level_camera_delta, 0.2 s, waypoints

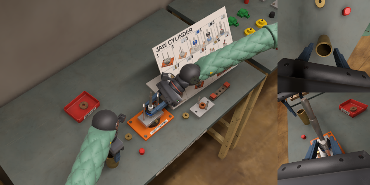R 30 1104 773, -75 54 -38, -44 1 90, 37. L -126 1116 577, 0 100 0, 68 0 -74, 62. Base. Camera 2060, -1 79 61, 100 2 0

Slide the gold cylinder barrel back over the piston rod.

R500502501500500500491 L500501499
